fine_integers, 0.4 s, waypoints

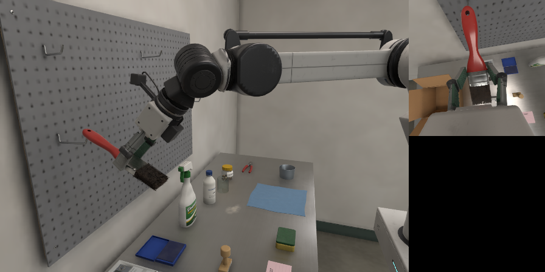R 798 472 1300, 66 0 -75, 0 -100 0, 50. Camera 448 927 1500, 34 -90 -26, -94 -35 -1
79794,47223,130011,-29391,-41,-11064,5022

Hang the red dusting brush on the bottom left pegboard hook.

80417,47277,128715,-29389,-43,-11065,4061
